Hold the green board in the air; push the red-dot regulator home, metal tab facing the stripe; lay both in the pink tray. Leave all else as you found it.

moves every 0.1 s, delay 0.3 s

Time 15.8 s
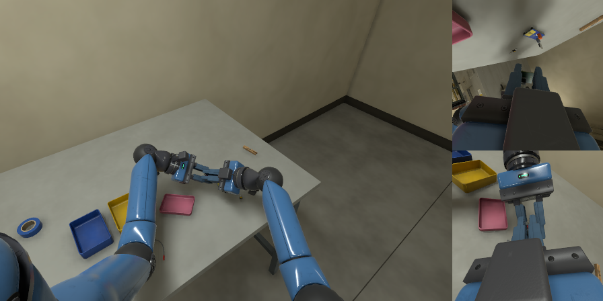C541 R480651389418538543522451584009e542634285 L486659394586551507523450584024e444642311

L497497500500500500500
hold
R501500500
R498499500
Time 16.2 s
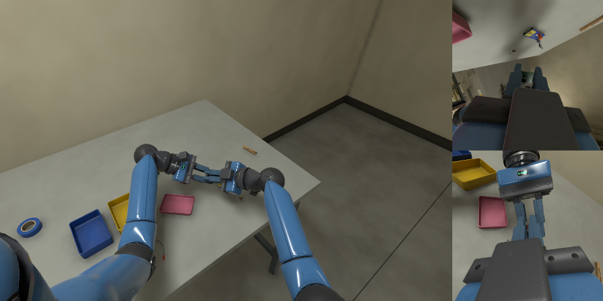C541 R481652390418538543522451584009e542634285 L486660394586551507523451584024e444642311

R497498499
R496498499
hold
hold
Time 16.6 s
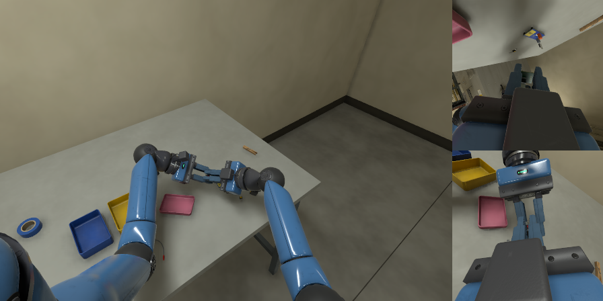C541 R481652390419538544522451584009e542634285 L486659394585552507523451584024e444642311

hold
R499499499500499501510
R500500499
R500500499500500500500
hold
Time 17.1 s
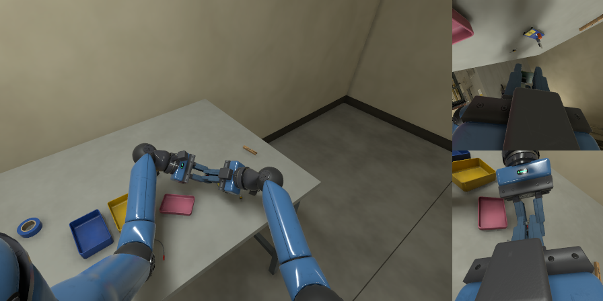C541 R480652390419539544522451584009e541635285 L486659394585551507523451584024e444642312

hold
hold
hold
hold
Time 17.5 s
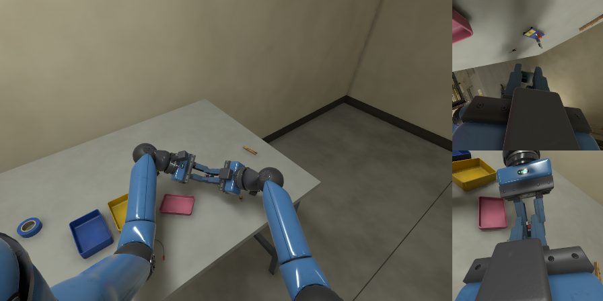C541 R480652389419539544522451584019e542635285 L486659394586551507523451584024e444642312

R513493493
R525488485500501499500 L498500499501500501500
R529490480498504492500 L493501495507502506500
R527494478495508484500 L487502491513505512500
R520500482493512477500 L482502489516507516500
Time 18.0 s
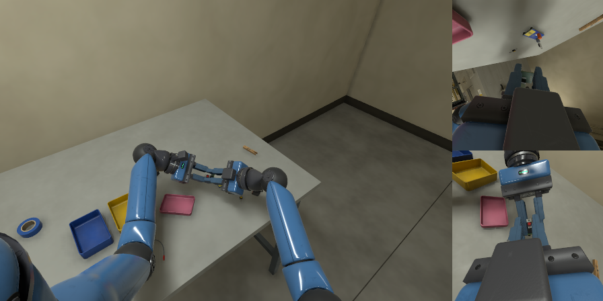C541 R484650387419539544522451584019e543636284 L486659394585551507523450584024e444642311

R512504487492514473500 L479502489518509519500
R509506490492515471500 L479502490519511521500
R510505490492515472500 L481502491518513522500
R511502489494512477500 L482501491516514523500
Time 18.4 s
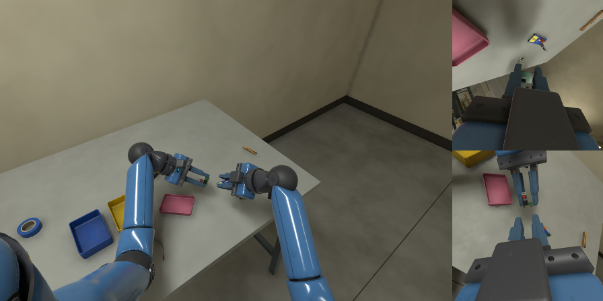C541 R494649379439562550521452585019e543642277 L479660391575565513540440570024e444644308

R511499490496509484500 L482500490515514524500
R507499493497505491500 L482500490513515524500
L482501491511516524500
L482502492510517524500
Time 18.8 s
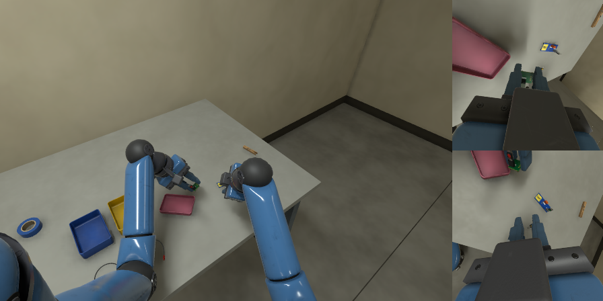C541 R499650374477583551520453586019e535640277 L470661386552583521572444542024e446647303

L483504492509517524500
L483507492507517525500
L485509493505517524500
L489514494502512517500
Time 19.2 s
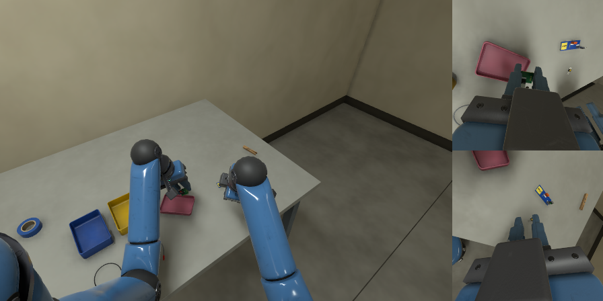C541 R500650373483585550520454586019e533639278 L462661383525593527595471512024e448649300

L493516497501507510500
L497510499501503505500
L499503500
L500500499
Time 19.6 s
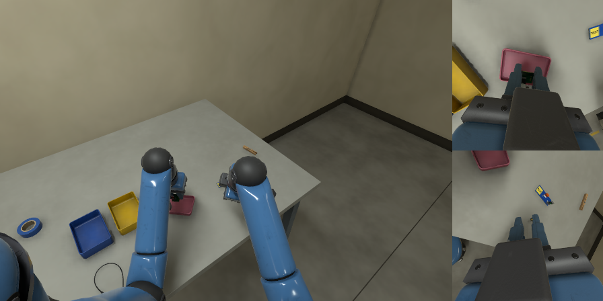C541 R500650373483585550520454586019e533639278 L456667380503595530600500490024e451652295

hold
hold
hold
L500507500492499500500
L500514499485499500500
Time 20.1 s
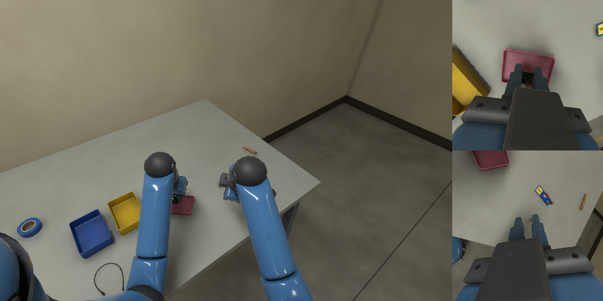C541 R500650373483585550520454586019e533639278 L456668380500595531599503489024e452652293

L500515500489499500500
L500512500
L500508499
L500505499
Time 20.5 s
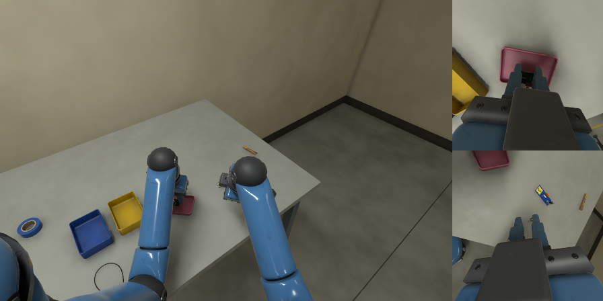C541 R500650373483585550520454586019e533639278 L456672379500598517599502490024e452650297

L500503500
L500502500500500500510
hold
hold
